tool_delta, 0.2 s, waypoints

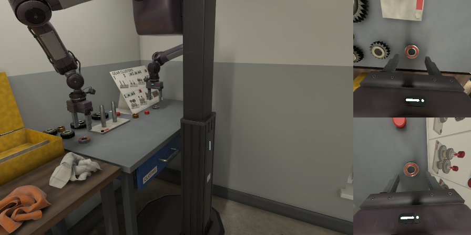R -152 369 1479, -1 100 0, -89 0 46, 71. L -432 359 942, 0 100 0, 89 0 -46, 71. Base. Camera 1237, 0 32 95, 100 1 0

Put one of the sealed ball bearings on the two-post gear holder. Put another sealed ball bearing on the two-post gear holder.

R500500502500500502500 L500499503500500499500 B500500500
